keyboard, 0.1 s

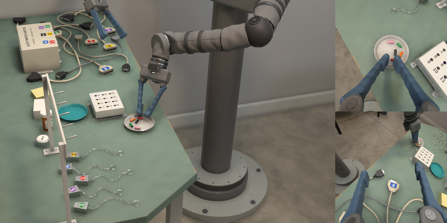R -181 980 1941, 51 62 -59, -46 -38 -80, 124. L -51 1099 1591, -26 76 -59, -92 0 40, 12. Camera 1128, 2 57 82, 100 -3 0

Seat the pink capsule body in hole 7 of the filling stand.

L> d2 w5
